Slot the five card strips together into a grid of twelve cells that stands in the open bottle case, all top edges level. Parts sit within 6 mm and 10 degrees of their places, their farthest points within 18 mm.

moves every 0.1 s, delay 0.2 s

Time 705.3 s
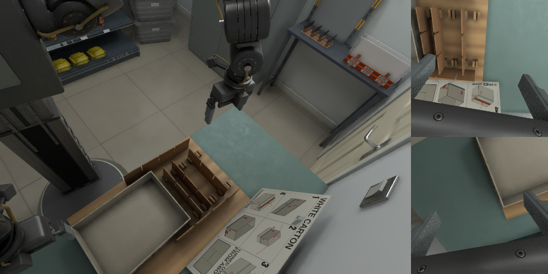C556 R435642261500600500584500554110e389528251 L534629355500600500584500555110e513531406

hold
B497500497
B488500490
B475500480
R497498502 L497498502 B464501471
L495497503 B453502462
R495498503 B445502456
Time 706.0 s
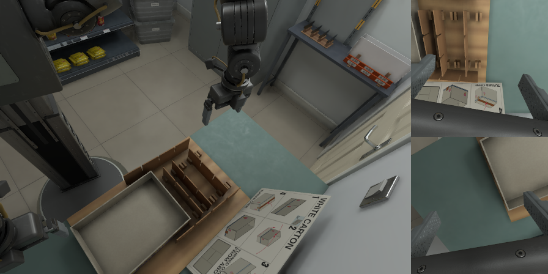C556 R429643263499600500586500551110e383528255 L531630354499600500586500551110e512531406

R497499501 B438503452
B435503448
L501501500 B433503446
B433503448
B438503451
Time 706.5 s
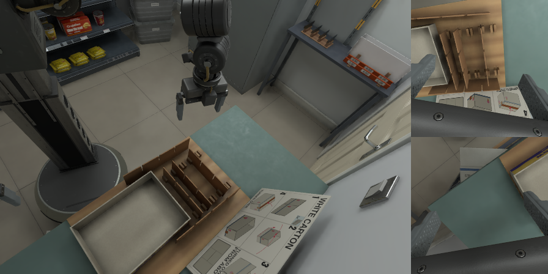C556 R396642282500600500593500536110e353528280 L513629354500600500593500536110e505531408

B444503455
B451502461
B460501470
B471501479
R502501499 L502501499 B484501487
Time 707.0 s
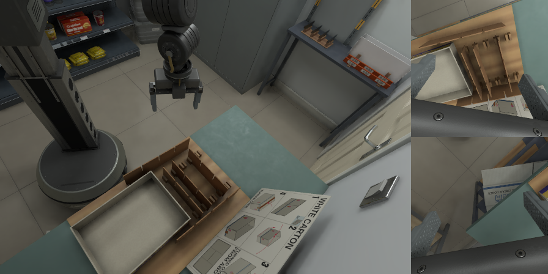C556 R369642306500600500598500520110e325528312 L496629357500600500598500520110e497531411

L502501499 B495501498
B500500511
L501501497 B501500524
R502500500 L501500501 B501500537
B500500549
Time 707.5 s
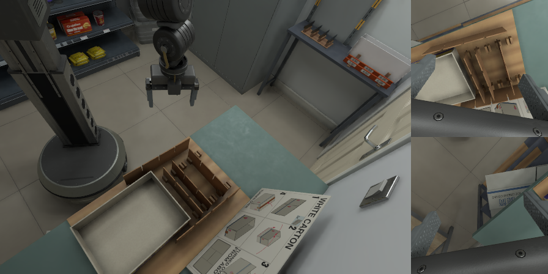C556 R367642311500600500598500519110e320528321 L495629360500600500598500518110e495531415

B500500560
R501499503 L500500503 B499501568
L500500501 B500501573
L500500500 B500501576
R500500499 B500501578
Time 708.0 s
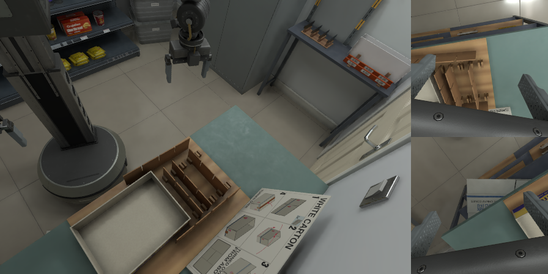C556 R390642319500600500592500538110e340528318 L505629394500600500592500538110e494531443

B500501577
B500501573
B500501566
R499500499 B499501557
B499501546
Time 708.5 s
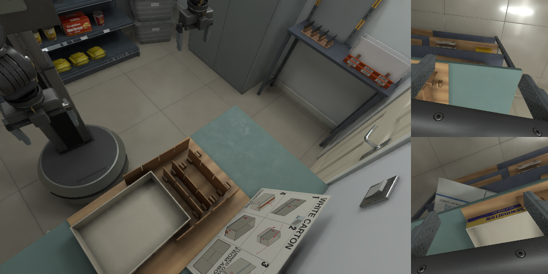C556 R417642336500600500578500562110e370529321 L507629439500600500578500562110e483531485

L499499497 B500501535
R498500498 B500501522
B501501508
L501500497 B507501501
R499500498 B519501499
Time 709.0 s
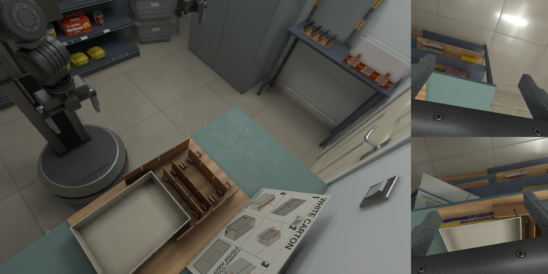C556 R428642346500600500569500572110e385529327 L503629461500600500569500572110e472531505

B532500497
B544500493
R505503496 B554500493
B561499494
B564499493
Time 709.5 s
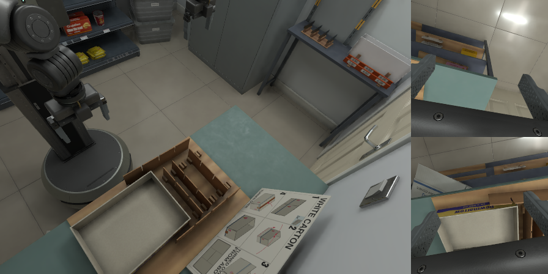C556 R439642337500600499569500573110e395528318 L513629452500600500569500573110e480531498

L499499500 B565499495
B563499497
B558499497
B549499498
B540499499
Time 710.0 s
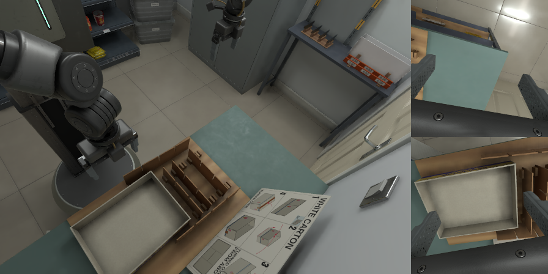C556 R463642312500600500569500572110e419528295 L539629427500600500569500572110e504531474

B528499500
B515499500
hold
hold
hold
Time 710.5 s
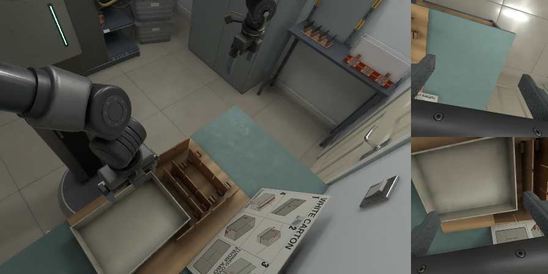C556 R475643301500600500570500572110e431529282 L551630414500600500570500572110e518531461

hold
hold
hold
hold
hold
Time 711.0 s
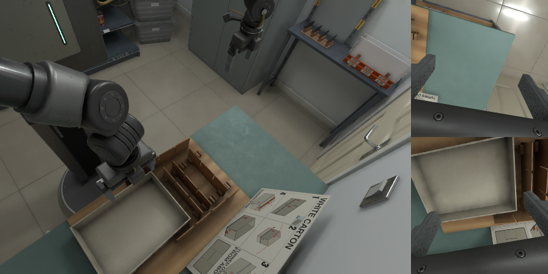C556 R474642302500600500569500572110e432528282 L550629416500600500569500572110e518531461

B500500500
hold
L500501501
L500502503499499500500
L498504506498499501500
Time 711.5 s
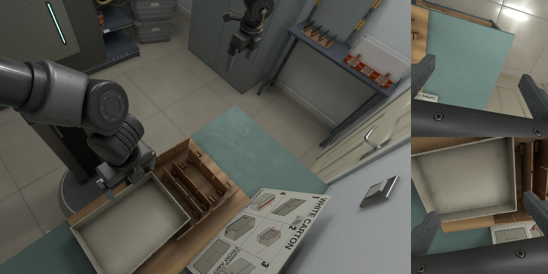C556 R474642302500600500569500572110e432528282 L550629416500600500569500572110e518531461

L497505508497499501500
L496507509497499501500
L495510509496498501500
L494513509495498502500e494522521
L492516507494499502500e494527522
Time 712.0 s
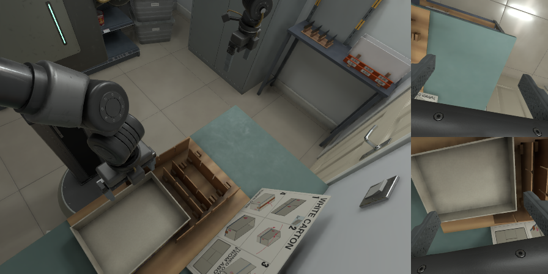C556 R474642302500600500569500572110e432528282 L549632419499600496568504573110e517535466

L490519504494500503500e495530522
L488521499493501503500e496533519
L487524494492503504500e498536516
L486526487491505504500e500541513
L485527480491506504500e503544509
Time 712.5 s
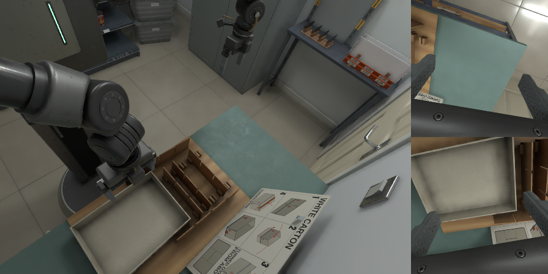C556 R474642302500600500569500572110e432528282 L545640421494599485567515573110e514547476

L484527473491508504500e506546504
L483526467491510504500e510545497
L483523461491512504500
L483520456492514503500
L482517452492516502500e519539478
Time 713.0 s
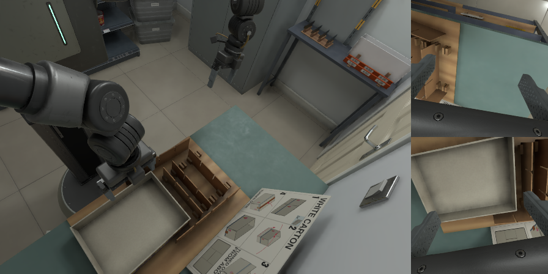C556 R474642302500600500569500572110e432529282 L537653410484595472574530560110e516568479

L483513449493518500500e521531472
L485507448493520498500e524522466
L486503450495521497500e524517463
L487500451496521496500e524512460
L489497454497521495500e524506457
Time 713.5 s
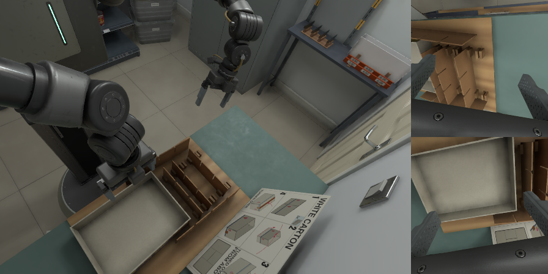C556 R474642302500600500569500572110e432529282 L528660387473591467587537532110e525585468

L491494459498521494500e522501457
L493492464499520493500e520494458
L495491468500519492500e518489459
L497490472500517492500e515485463
L499489476501516492500e512484466
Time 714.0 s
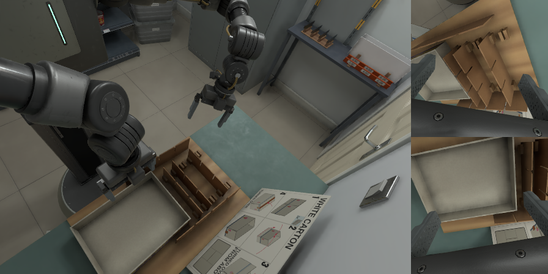C556 R474642302500600500569500572110e432528282 L523658367472592474596529498110e536588447

L501488481501515492500e510481470
L503489485502513492500e509481471
L503490488502511492500e507482475
L503491490502509493500e504486480
L503493492501507495500e504489485
